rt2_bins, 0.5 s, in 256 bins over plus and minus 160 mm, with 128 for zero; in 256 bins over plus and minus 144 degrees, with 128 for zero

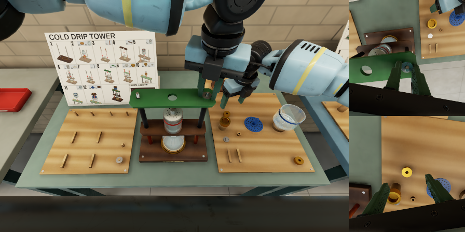R 581 -229 86, 0 1 -100, 35 -94 -1, 73. L 444 -81 290, 1 -1 -100, -33 -94 0, 21. Base. Head 0 55. Camera 179 0 569, 57 0 -82, 0 -100 0

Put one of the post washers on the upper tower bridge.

0 128 128 128 128 128 128 86 128 128 126 128 128 128 219 128 128 128 128 128
